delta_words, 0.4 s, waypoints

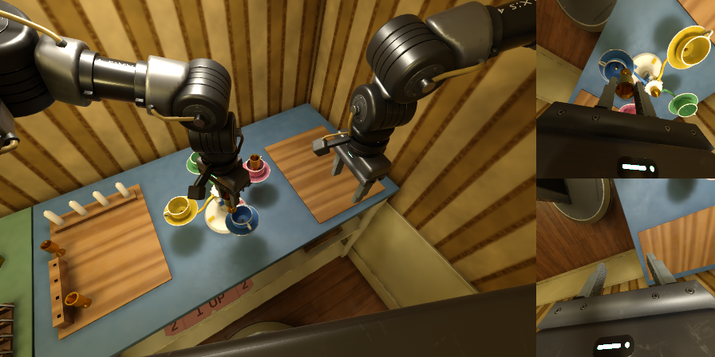R 174 450 319, 0 100 0, -39 0 92, 70. L -94 507 320, 0 100 -1, -79 0 61, 31. Base. Camera 1530, 0 80 60, 100 0 0

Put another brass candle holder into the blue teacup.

R right 0 L right 30 away 1 ccw 3 close 31 B500500500
